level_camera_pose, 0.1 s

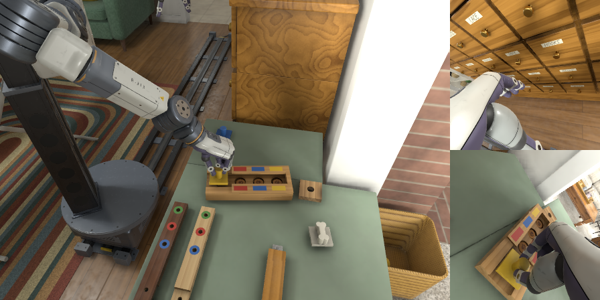R -26 625 586, 0 99 -12, 98 2 20, 6, tips 15 31 124, 16 59 126, 7 45 63, -10 43 56, -22 42 51. L -202 438 1237, 0 100 0, -92 0 -39, 96, tips 15 12 123, 21 -106 124, 4 -106 125, -13 -107 122, -28 -104 102. Camera 693, -1 68 73, 100 2 0
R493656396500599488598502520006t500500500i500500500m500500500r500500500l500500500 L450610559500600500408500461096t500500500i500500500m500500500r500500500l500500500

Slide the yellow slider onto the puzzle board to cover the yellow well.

R494658397500599488598502520000t501511496i502487496r500499500l501500500 L449609559
